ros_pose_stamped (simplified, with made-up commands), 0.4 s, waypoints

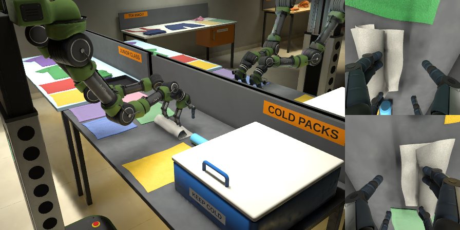R 698 -68 873, 13 0 -99, -99 -1 -13, 85, tips 0 -52 145, 12 50 147, -12 51 147. L 702 62 873, 14 1 -99, 99 0 14, 85, tips 0 52 145, 12 -50 146, -12 -51 147. Base. Camera -240 -1343 1644, 50 75 -42, 82 -57 -4
right_pose: {position: {x: 0.6981, y: -0.0679, z: 0.8725}, orientation: {x: -0.708, y: 0.703, z: -0.048, w: 0.046}}
right_gripper: {position: 0.0851}
right_thumb: {thumb_x: 0.0000, thumb_y: -0.0517, thumb_z: 0.1453}
right_index: {index_x: 0.0115, index_y: 0.0504, index_z: 0.1471}
right_middle: {middle_x: -0.0115, middle_y: 0.0506, middle_z: 0.1466}
left_pose: {position: {x: 0.7015, y: 0.0623, z: 0.8729}, orientation: {x: 0.703, y: 0.707, z: 0.053, w: 0.048}}
left_gripper: {position: 0.0850}
left_thumb: {thumb_x: 0.0000, thumb_y: 0.0516, thumb_z: 0.1452}
left_index: {index_x: 0.0115, index_y: -0.0505, index_z: 0.1464}
left_middle: {middle_x: -0.0115, middle_y: -0.0506, middle_z: 0.1466}
base: {forward: 0.0000, left: 0.0000, turn_left: 0.000}

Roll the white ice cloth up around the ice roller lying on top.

right_pose: {position: {x: 0.6907, y: -0.0680, z: 0.8865}, orientation: {x: -0.707, y: 0.702, z: -0.059, w: 0.062}}
right_gripper: {position: 0.0849}
right_thumb: {thumb_x: 0.0000, thumb_y: -0.0521, thumb_z: 0.1454}
right_middle: {middle_x: -0.0115, middle_y: 0.0500, middle_z: 0.1467}
left_pose: {position: {x: 0.6948, y: 0.0619, z: 0.8853}, orientation: {x: 0.703, y: 0.707, z: 0.062, w: 0.058}}
left_gripper: {position: 0.0844}
left_thumb: {thumb_x: 0.0000, thumb_y: 0.0518, thumb_z: 0.1452}
left_index: {index_x: 0.0115, index_y: -0.0507, index_z: 0.1464}
left_middle: {middle_x: -0.0115, middle_y: -0.0500, middle_z: 0.1466}
base: {forward: 0.0002, left: 0.0000, turn_left: 0.000}
